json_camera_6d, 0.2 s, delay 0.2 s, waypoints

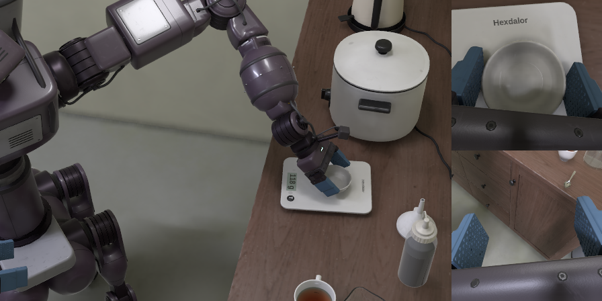R -400 212 1418, 88 -11 47, 47 37 -80, 94. L 270 64 1834, 68 67 31, -37 67 -64, 84. Camera 1422, -3 -69 -72
{"right": {"position": [-0.400, 0.212, 1.418], "rotation": [0.089, -0.923, -0.375, 0.471, 0.371, -0.800], "gripper": 0.094}, "left": {"position": [0.270, 0.064, 1.834], "rotation": [0.632, -0.317, -0.707, -0.374, 0.674, -0.637], "gripper": 0.084}}

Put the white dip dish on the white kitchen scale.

{"right": {"position": [-0.399, 0.212, 1.418], "rotation": [0.089, -0.923, -0.375, 0.471, 0.371, -0.800], "gripper": 0.094}, "left": {"position": [0.270, 0.064, 1.834], "rotation": [0.630, -0.314, -0.711, -0.382, 0.672, -0.635], "gripper": 0.094}}
